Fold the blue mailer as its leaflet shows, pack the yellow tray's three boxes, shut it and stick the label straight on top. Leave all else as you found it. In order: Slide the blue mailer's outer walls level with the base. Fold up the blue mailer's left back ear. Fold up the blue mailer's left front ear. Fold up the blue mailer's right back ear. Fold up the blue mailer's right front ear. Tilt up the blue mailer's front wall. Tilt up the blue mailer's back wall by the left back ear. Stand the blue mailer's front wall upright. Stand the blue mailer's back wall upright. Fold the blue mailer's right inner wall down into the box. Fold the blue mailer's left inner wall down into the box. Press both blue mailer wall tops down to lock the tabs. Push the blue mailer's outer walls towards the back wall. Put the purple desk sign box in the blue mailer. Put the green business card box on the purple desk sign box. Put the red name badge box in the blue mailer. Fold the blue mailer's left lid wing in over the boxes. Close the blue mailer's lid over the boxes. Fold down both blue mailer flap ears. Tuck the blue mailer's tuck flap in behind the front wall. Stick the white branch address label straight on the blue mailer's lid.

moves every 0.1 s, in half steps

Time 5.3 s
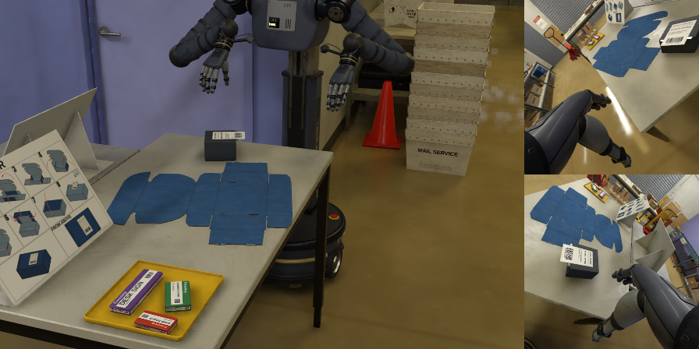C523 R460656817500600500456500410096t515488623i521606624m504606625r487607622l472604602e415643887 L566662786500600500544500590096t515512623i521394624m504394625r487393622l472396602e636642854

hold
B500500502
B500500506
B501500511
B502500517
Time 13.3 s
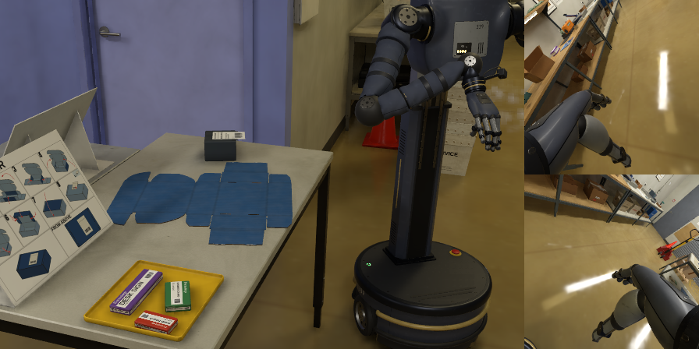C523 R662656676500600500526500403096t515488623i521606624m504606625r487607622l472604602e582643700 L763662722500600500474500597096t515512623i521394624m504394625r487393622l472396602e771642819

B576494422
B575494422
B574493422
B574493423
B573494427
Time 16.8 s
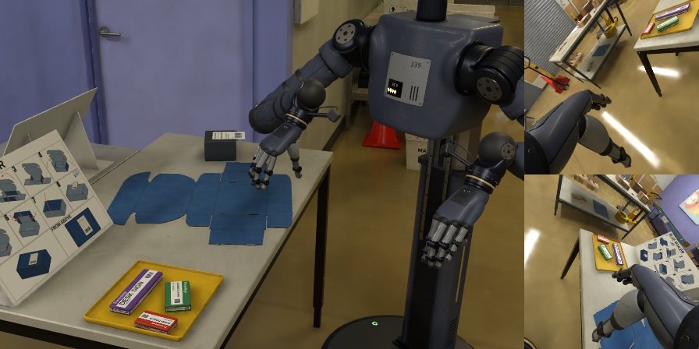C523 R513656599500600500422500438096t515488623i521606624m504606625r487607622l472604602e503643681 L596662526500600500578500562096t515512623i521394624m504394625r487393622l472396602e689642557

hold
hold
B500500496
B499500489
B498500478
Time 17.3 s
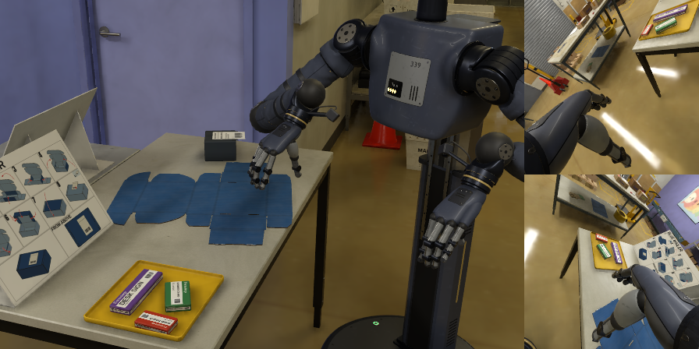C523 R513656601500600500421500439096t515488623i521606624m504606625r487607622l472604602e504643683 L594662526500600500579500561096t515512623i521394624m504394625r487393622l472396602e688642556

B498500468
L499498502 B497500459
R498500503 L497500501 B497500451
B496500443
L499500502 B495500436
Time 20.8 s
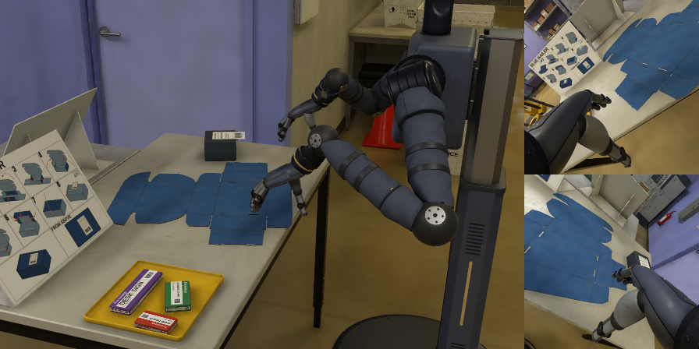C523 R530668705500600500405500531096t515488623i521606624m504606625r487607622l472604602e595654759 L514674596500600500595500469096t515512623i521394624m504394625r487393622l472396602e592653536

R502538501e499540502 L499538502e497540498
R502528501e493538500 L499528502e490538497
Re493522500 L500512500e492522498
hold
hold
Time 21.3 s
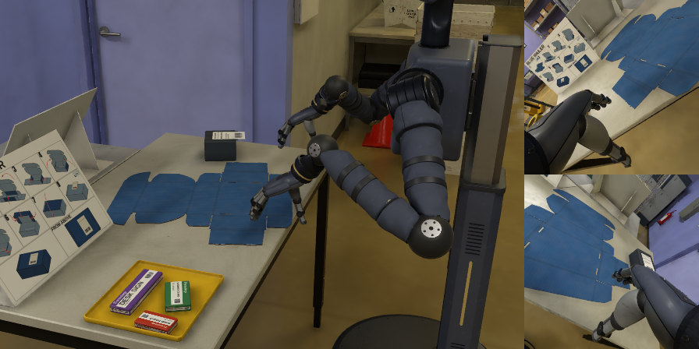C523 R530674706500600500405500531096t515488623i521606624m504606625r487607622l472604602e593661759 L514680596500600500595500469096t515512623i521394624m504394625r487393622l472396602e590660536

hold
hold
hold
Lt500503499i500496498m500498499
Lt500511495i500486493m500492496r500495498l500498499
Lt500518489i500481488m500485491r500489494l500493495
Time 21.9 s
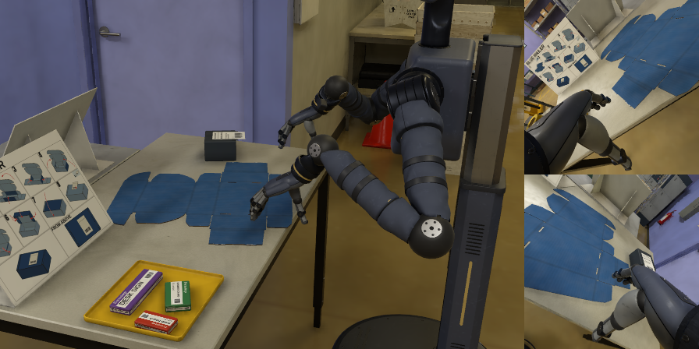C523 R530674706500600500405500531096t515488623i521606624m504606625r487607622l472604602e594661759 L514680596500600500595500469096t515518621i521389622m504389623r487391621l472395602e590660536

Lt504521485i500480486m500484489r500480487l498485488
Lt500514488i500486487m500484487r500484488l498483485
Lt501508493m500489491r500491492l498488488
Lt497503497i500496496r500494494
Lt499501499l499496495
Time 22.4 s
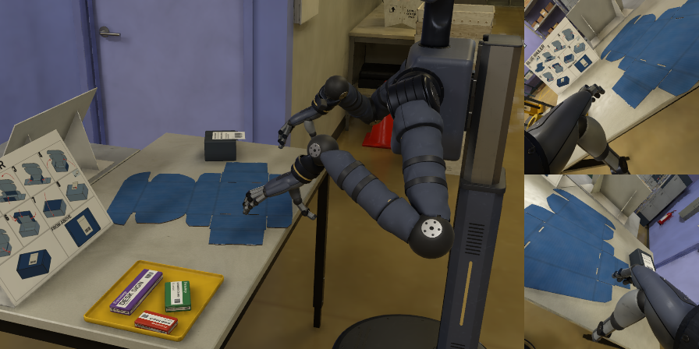C523 R530674706500600500405500531096t515488623i521606624m504606625r487607622l472604602e594661759 L514680596500600500595500469096t516536607i521371607m504370609r487372607l470380589e590660536

Lt499500499m500499499r500496497l499497496
Rt500497499i500504498m500502499
Rt500489495i500511494m500508495r500505498l500502499 Ll500497497
Rt500482490i500518489m500515491r500513492l499507495
Rt499480487i500522484m500516489r500516489l498515488
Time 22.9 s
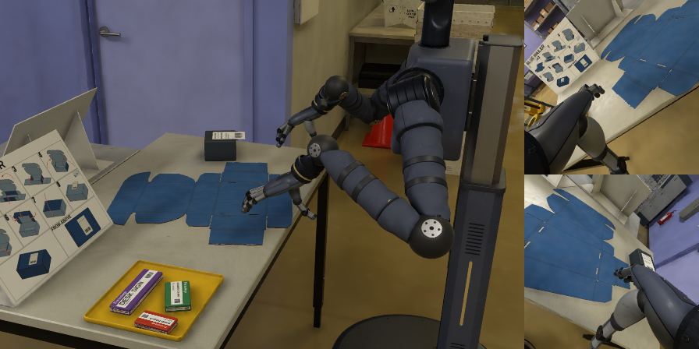C523 R530674706500600500405500531096t515475617i521616620m504617619r487615617l472608600e594661759 L514680596500600500595500469096t515536606i521370607m504369608r487369605l470376584e590660536

Rt501486488m500516488r500516488l498517485
Rt503492492i500509490m500511491
Rt502496495r500508493
Rt499499498r500505496l499504495
R495502501500498500500t498503503i500495504m500495504r500495504l502496505 L495502504502502501500t500497504i500504504m500504504r500505504l501503504
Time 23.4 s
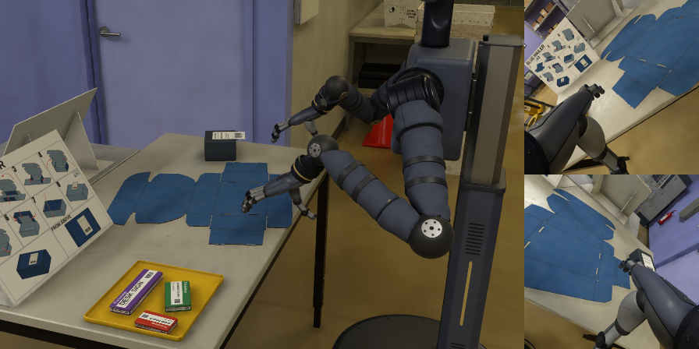C523 R530674706500600500405500531096t517464606i521630607m504630608r487629605l470623586e594661759 L514680596500600500595500469096t515536606i521370607m504369608r487369605l469375583e591660536

R471510506499486497500t498511509i500488510m500488510r500488509l502489511 L467508524505512508500t500489509i500512510m500512510r500513510l502509510
R446518512499472495500t500512509i500488510m500488510r500488510 L436514548511522513500t500489509i500513510m500512510
R434522514500464493500t500511508i500488509m500488509r500488508l501488510 L418518560513526517500t500490507i500514509m500513509r500512509l502510510
R431520515499464495500t500507504i500487508m500487508r500489507l501489508 L415520561514526520500t500493504i500513508m500513508r500512508l501511509
R434520514499464495500i500487507m500487506r500488506l500490507 L415520561516528521500t500495503i500511507m500513507r500512507l500511508
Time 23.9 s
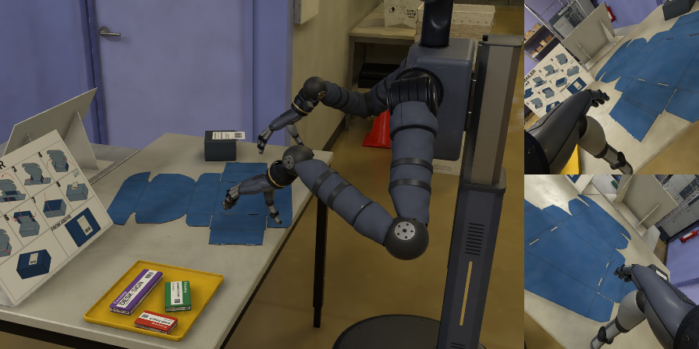C523 R515679709506600500400506504096t515478617i521612621m504612623r487611619l472606601e592657762 L495684610488599511585516450096t515523617i521389621m504388622r487387619l472390598e579663540

R436520513499464495500t500503502i500486506m500487504r500489504l500488506 L415518561516530521500t500496502i500510505m500512504r500513504l500510507
R436520513498464496500t500504503i500487503m500488502r500489502l500491505 L414518563516530521500t500496502i500513503m500512502r500513502l500511506
R436522513498464496500t500507504i500491501m500489500r500487500l501493504 L414520563516528521500t500494504i500511502m500511501r500512500e442516540
R438522514499464495500t500508504i500488500m500488500r500488500l500499501 L414522563517528522500t500492504i500510500m500513500r500512500l501506503e441514544
R438520514499464495500t500513504i500489500m500488500r500488500l500493503 L415522561517528522500t500492504i500512500m500512500r500512500l500501501e436508546
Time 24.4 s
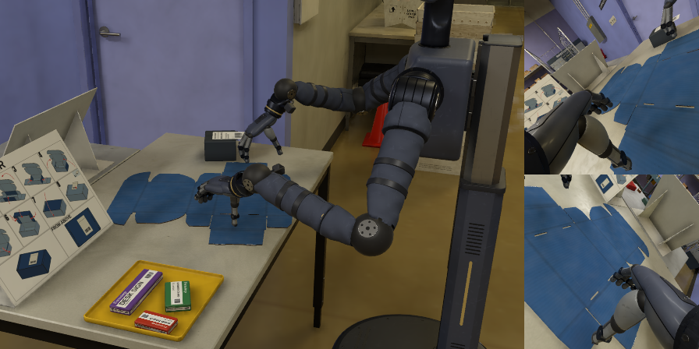C523 R499685713512599502405512471092t515486622i521592625m504593625r487593621l472595607e584653760 L471690628476593530564538433092t515514622i521406625m504407625r487407621l472403606e562666549

R433520518496470502500t500512503i500490500m500494500r500494500l500495502 L414522558517528519500t500487503i500511500m500511500r500506500e431506554
R426520523494478510500t500510501i500496500m500495500r500495500 L419520554515528518500i500506500m500505500r500505500l500503502e435508562
R415520533492488518500t500512500i500498500m500497500r500497500l501496501 L451512536511518513500t500488501i500503500m500503500r500503500l501510503
R409520539489496526500t500511500m500497500 L483502513t500489500
R409518539489498531500t500502500i500498500m500499500l500498500 Lt500490500
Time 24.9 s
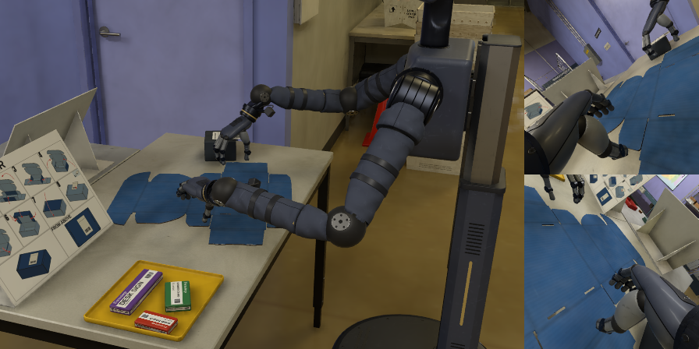C523 R476691721498600496410496457066t515505624i521585626m504585625r488586622l473587610e575651755 L458693638473587542549550428066t515497625i521415625m504415625r487415622l473412609e550668561

R409518539489498531500t500510501i500493500m500496500 L501498498t500499500i500502500m500502500
R407520543490498529500t500501500i500499500m500499500 Lt500491501i500507500m500504500
R413522541491498527500t501513500i500496500m500497500 Lt500499500i500501500m500501500
R445514526493500519500t500499499i500504500m500501500 Lt500489500i500504500m500502500
Rt500500499 Lt500503499i500496500m500498500
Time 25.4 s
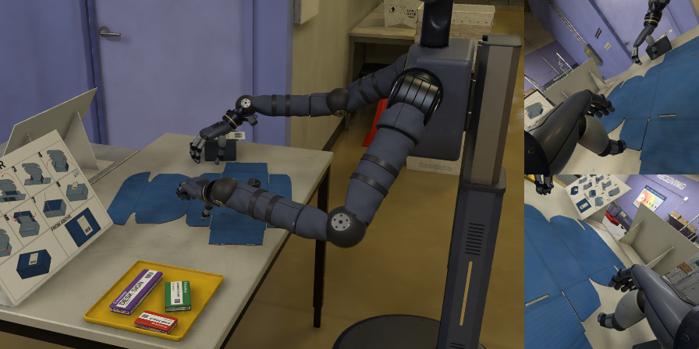C523 R456695729478597488414474456057t515512625i521582626m504583625r488585622l472587609e565649744 L458693638473587542549550428055t515488625i521419625m504417625r487415622l473412609e550668561

R499498502 Lt500501499m500498500
R501498498m500501500 L503498499
R499502497 L501502498
R501514498 L501514498
R504526498 L503526499
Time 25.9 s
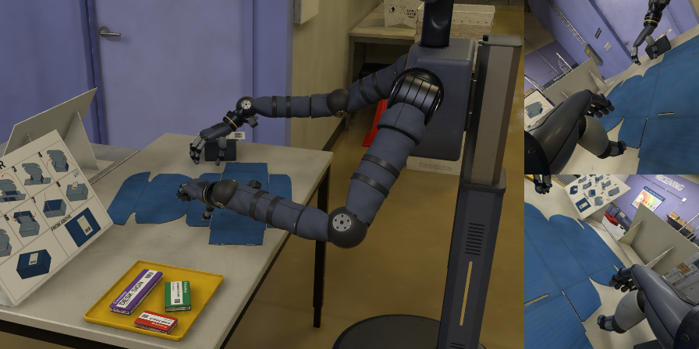C523 R456697729477597488414474456061t515509624i521585626m504585625r488585622l472587609e565650744 L458695637472587542549550428060t515491624i521416625m504415625r487415622l473412609e550668561

R505530499 L504530500
R507528500 L507528500
R512518500 L512518500
R522506499500498500500 L519506500
R546500497496490507500 L529500499502510504500
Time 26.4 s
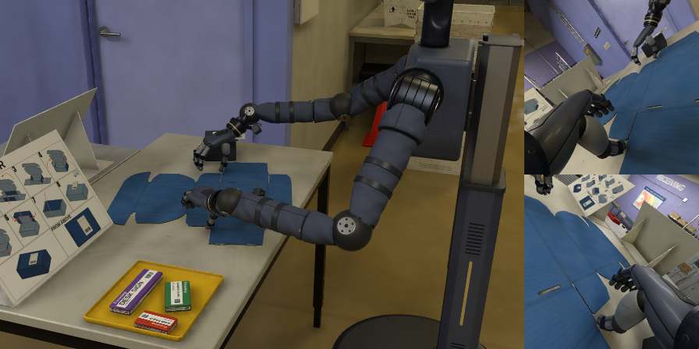C523 R459702729477597488414474456061t515509624i521585626m504585625r488585622l472587609e568653744 L461699637472587542549550428059t515490624i521416625m504415625r487415622l473412609e553670561

R572498492492482514500e577542546 L536500498506522506500
R585494490490478517500 L540500498506528506500
R587496487488476516500t501498501 L541498497507528504500t501502501
R584496487488476516500 L541498494509528505500
R584496487488476516500 L539500493509526505500t501502500
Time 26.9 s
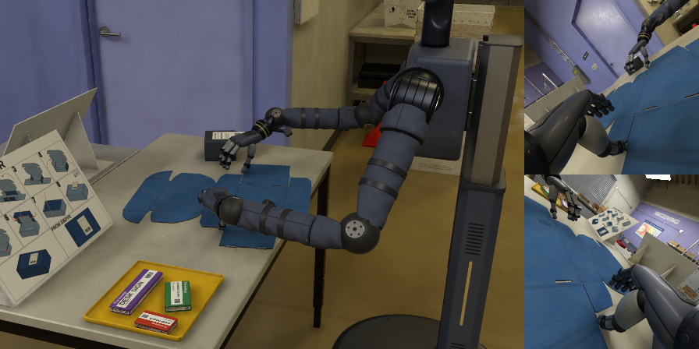C523 R479700725467591475429458443060t514510624i521585626m504585625r488585622l472587609e590664754 L471699636479582552528556422059t515490625i521416625m504415625r487415622l473412609e557671559

R584498487488476516500 L541500494509526505500
R585498490488476516500 L543500495509528505500t501503500
R587498491488476516500 L541498494506528506500
R585498490488474516500 L539498493506526506500t501503500
R585498490488474516500 L539500493507526504500
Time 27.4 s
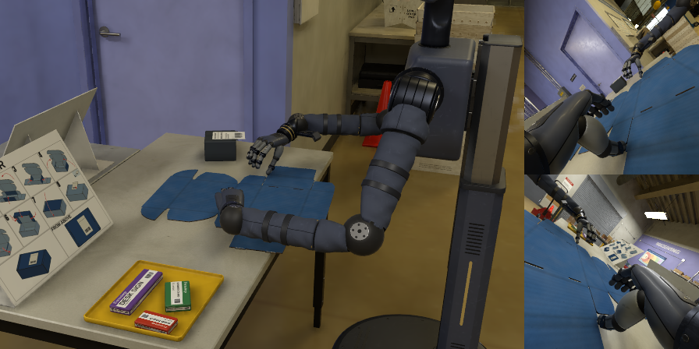C523 R504698721460581456453441434061t515509625i521585626m504585625r488585622l472587609e609670756 L484698635490577563503563423061t515492625i521416625m504415625r487415622l473412609e559672559

R581498490488476516500t501498499e556510503 L536500494507526504500
R559498495491484511500 L526500495505520503500
R533500499494490506500 L515502498503512502500
R514500497 L505502499
hold
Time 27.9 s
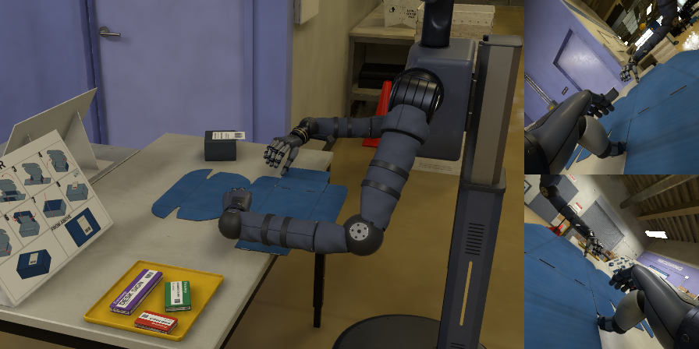C523 R515698719459575448465435433062t515508624i521585626m504585625r488585622l472587609e618672756 L489698634496575566491566425060t515491624i521416625m504415625r487415622l473412609e559672559

Rt501500501
R502500501
R500496500t501496501i500504500m500504500r500504500l501501500 L499500502501502498500
R498472496503500499500t501486500i500512500m500513500r500512500l500511496 L490496501505510496500t502502500
R499450486510498499500t501480498i500520499m500520500r500520500l500516494 L479494499510516492500
R521462457514498497500t500479495i500524494m500521497r500524496l500518491 L473494498512520491500t501500500
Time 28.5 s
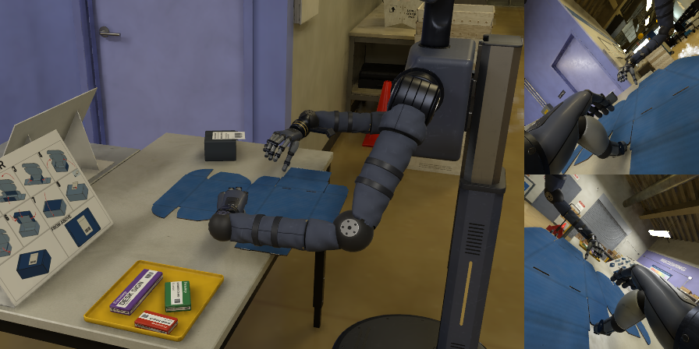C523 R516691717461578451464438430093t516493624i521601625m504600626r487601622l472599605e618670758 L487697634505572570488570429062t516493624i521416625m504415625r487415622l473412609e554671562

R542484425514498497500t499482494i500517494m500517496r500516496l499516491 L471496494512522491500t499499500
R553498411515498498500t499489495i500511495m500511496r500510496 L471496494512524491500
R554504409514498499500 L474496494511522490500
R556506410513498498500t500499499 L485498498506514494500
R556506410514498497500 L496500500501504498500
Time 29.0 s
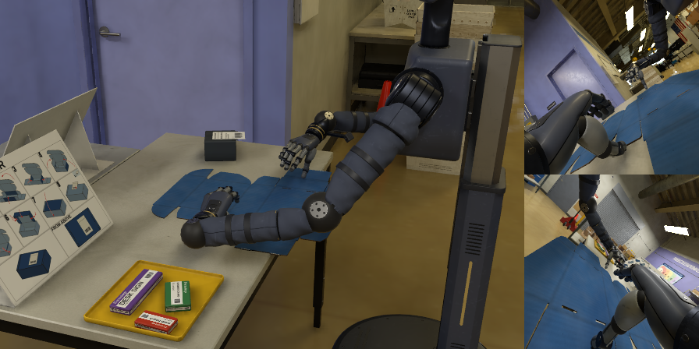C523 R530692694464585462464450421096t515480618i521614621m504614621r487615617l471612597e627669760 L481696633522564574482577439061t515492624i521416625m504415625r487415622l473412609e537666574

R558504411514498497500i500502498 Lt500499500
R557506408514498497500
R556506410514498499500
R555508412514498499500
R555508412514498497500
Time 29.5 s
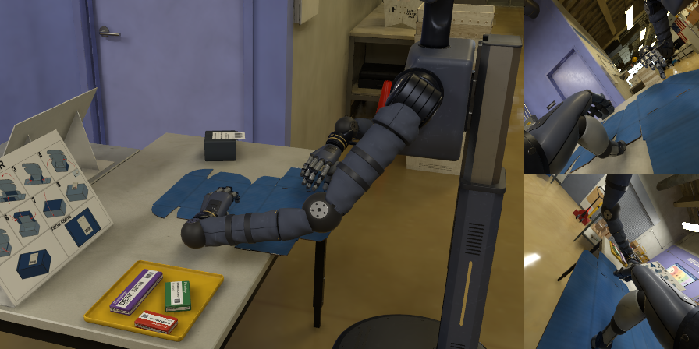C523 R545694669466590473464461415096t515480618i521612621m504614621r487615617l471612597e629675752 L481696633522564574482577438061t515491624i521416625m504415625r487415622l473412609e538666573

R552508417514500497500
R532520449510500499500
R510534483
R500544500e515500495
R499542502 L500500504
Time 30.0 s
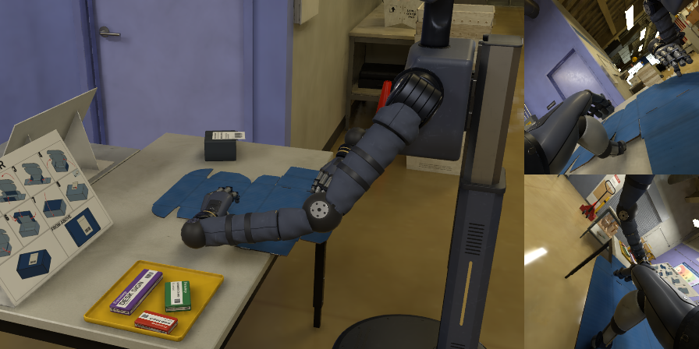C523 R551701660468592478464467413096t515480619i521612621m504614621r487615617l472612597e633680742 L481696633521564574482577438061t515491624i521416625m504415625r487415622l473412609e538665573

R500526500 L505500515
L509500528
L511498537
R499494502 L509498536
R495462504506498494500 L506500522
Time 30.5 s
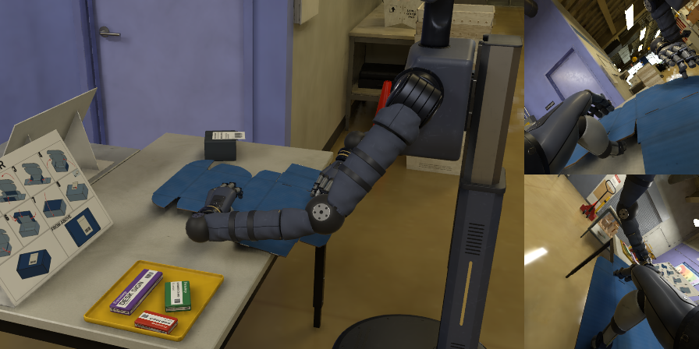C523 R551703660468592479464468413096t515480618i521612621m504614621r487615617l472612597e634680742 L484696641521564574482577438061t515492624i521416625m504415625r487415622l473412609e539668575

R489432510513496487500
R473448533515496483500
R457484556514496485500
R450504568514498485500 Lt499499500
R449510570514498485500e450480526 L502498501
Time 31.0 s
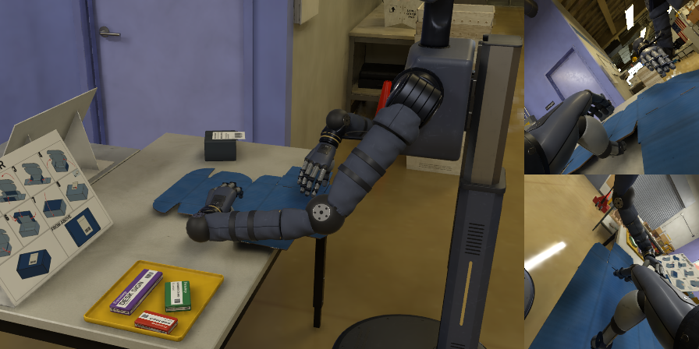C523 R542695673482598491463485408096t515480618i521612621m504614621r487615617l472612597e617677747 L484696641521564574482577438061t515492624i521416625m504415625r487415622l473412609e539668576

R448514567513496487500
R450514565511496486500
R448516567513498487500
R450522561513498487500
R460536544 Lt500499500
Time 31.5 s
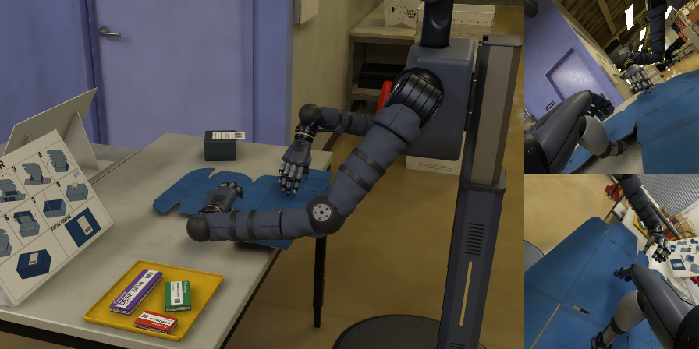C523 R529701691495600501465499406096t515480618i521612621m504614621r487615617l471612597e604672752 L484696641521564574482577438060t514491624i521416625m504415625r487415622l473412609e540668576

R471546525
R482538510502500501500 Lt501499500
R491526504
R495522501i500504497
Ri500505496
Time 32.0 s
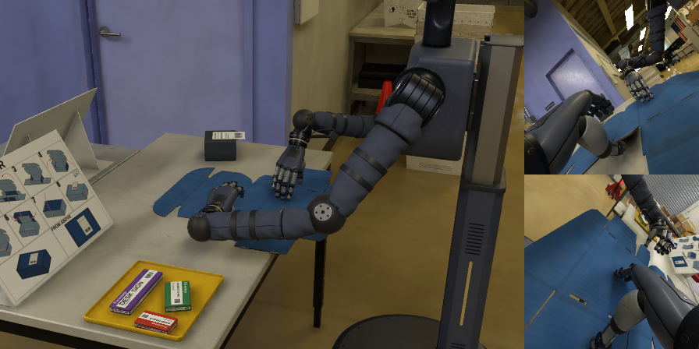C523 R526705693494600500466498406096t517478618i521612621m506615620r487615617l472612597e603671751 L484696641521564574482577438061t515491624i521416625m504415625r487415622l473412609e540668576

Ri500505495
Rt497502500i500506494m497499501
Rt497502501i500506494
Rt496503501i500499500m496499502
Rt498506502m497500500 L495502501
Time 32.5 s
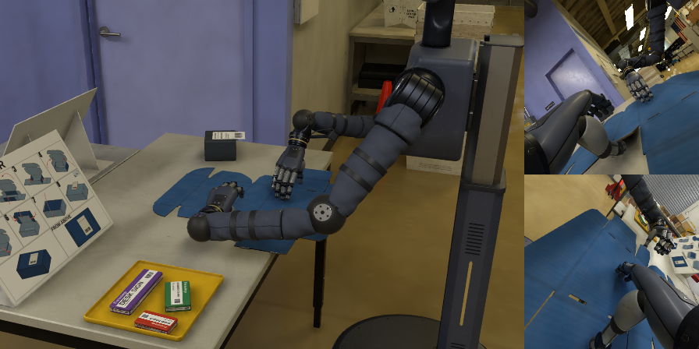C523 R525705693494600500466498406096t517478618i521619616m506614620r487615617l472612597e602672751 L484696641521564574482577438061t515491624i521416625m504415625r487415622l473412609e540668576

Rt498514505i499491505m498498501
Rt499523506i499489504m498495501 L495502501
Rt499524506
Ri500493502 L496502502
R498520503t499521506i500494502
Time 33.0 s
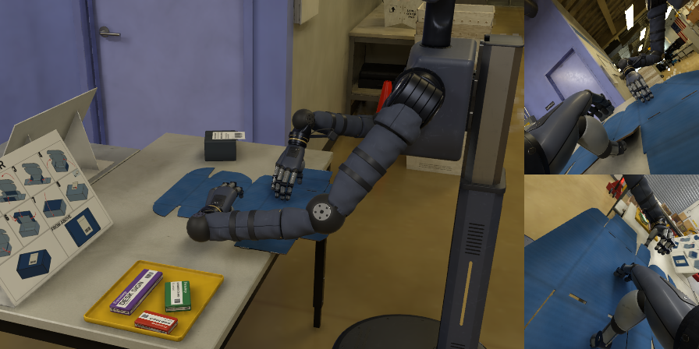C523 R525705693494600502465500406096t517482619i521611620m505615619r487615617l472612597e602671751 L484696641521564574482577438061t516491624i521416625m504415625r487415622l473412609e539668576

L499488518
L502464543500502500500e500500500
L511454564500504500500
Rt498518504i500495502 L516460575
Rt498516504i500496502m499496502 L519480574t499498500
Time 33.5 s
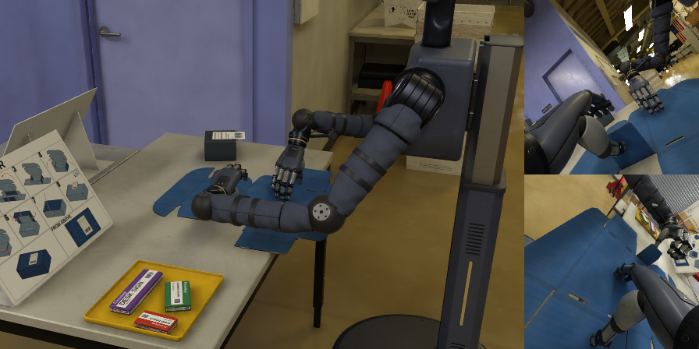C523 R525705693495600502465500406096t517482620i521611620m505615619r487615617l472612597e602671751 L487687655522564573481577439061t516492624i521416625m504415625r487415622l473412609e540669578

Rt498515504i500497502 L515500565
Rt498513503i500497501 L512516554t499497501
Rt498512503m499496502 L512528547
Rt498510503i500498501m499497502 L510540538
Rt498509503i500499501 L506544529
